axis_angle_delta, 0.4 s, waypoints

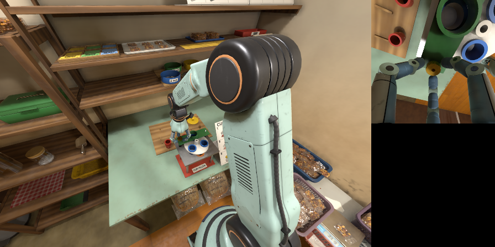R 459 25 1034, 1 1 -100, -99 16 -1, 33, tips 0 -25 146, 21 12 146, -21 12 147. Base. Head -24 44. Camera 43 176 1576, 65 -30 -70, -41 -91 0

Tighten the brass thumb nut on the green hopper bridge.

position: 0.0 0.0 0.0; rotation: 0.00 -0.04 -1.00 1.9; gripper: 2.4; thumb: 0.0 0.5 0.0; index: -0.4 -0.2 0.0; middle: 0.4 -0.2 0.0
head: 0.1 0.0
